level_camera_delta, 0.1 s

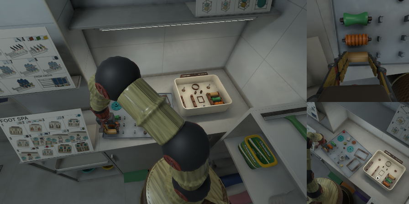R -269 868 411, 0 100 0, 100 0 3, 59. Base. Camera 1737, 0 80 59, 100 0 0

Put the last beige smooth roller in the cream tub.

R503468501500500500492
